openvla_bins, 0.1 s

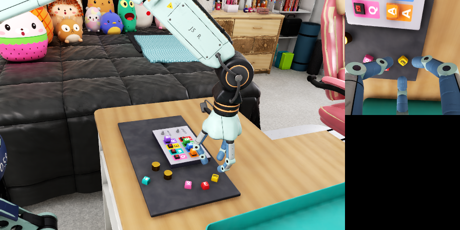R 113 121 726, -8 87 49, 99 11 -4, 36, tips 0 -26 146, 23 13 146, -23 13 146. Base. Camera 517, 7 -87 -49

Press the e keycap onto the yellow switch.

128 132 129 130 118 124 66 128 128 128 128 128 128 128 128 128 128 128 128
